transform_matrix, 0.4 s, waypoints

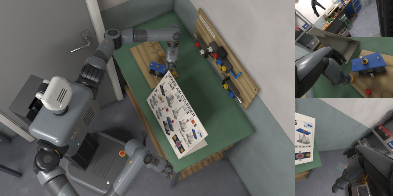R 505 1 296, 0 0 -100, 100 0 0, 96, tips 17 -13 122, 29 106 124, 6 107 125, -18 107 121. L 305 621 130, 1 0 -100, -36 93 0, 47, tips 17 -16 123, 26 -79 125, 6 -80 124, -13 -40 66. Camera 621 -265 1745, -20 35 -91, 91 41 -4
right matrix: 0.000 1.000 0.000 0.505 1.000 0.000 0.000 0.001 0.000 0.000 -1.000 0.296; gripper: 0.096; thumb: 0.017 -0.013 0.122; index: 0.029 0.106 0.124; middle: 0.006 0.107 0.125; ring: -0.018 0.107 0.121
left matrix: -0.934 -0.358 0.007 0.305 -0.358 0.934 0.005 0.621 -0.009 0.002 -1.000 0.130; gripper: 0.047; thumb: 0.017 -0.016 0.123; index: 0.026 -0.079 0.125; middle: 0.006 -0.080 0.124; ring: -0.013 -0.040 0.066

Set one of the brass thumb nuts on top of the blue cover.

left matrix: -0.858 -0.514 0.004 0.335 -0.514 0.858 0.007 0.632 -0.007 0.004 -1.000 0.074; gripper: 0.025; thumb: 0.018 -0.035 0.120; index: 0.025 -0.068 0.124; middle: 0.006 -0.069 0.122; ring: -0.013 -0.040 0.064
